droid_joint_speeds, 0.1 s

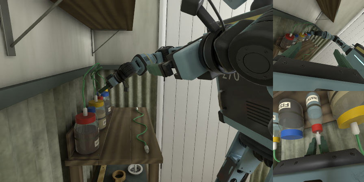R joints 99 65 -102 97 32 -48 75, 617 -455 196, 76 -23 -61, 26 96 -3, 15. L joints 40 38 -5 123 -71 64 -8, 409 145 398, 18 -98 -7, -88 -19 43, 110. Torso joints 489. Base. Camera 548 502 399, -15 -97 -21, -99 15 0

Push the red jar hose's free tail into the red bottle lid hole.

[-0.05, -0.01, 0.00, -0.03, -0.05, 0.03, 0.04, 1.00, 0.01, 0.00, -0.01, -0.01, 0.00, 0.00, 0.00, 0.00, -0.001, 0.000, 0.000, 0.00]
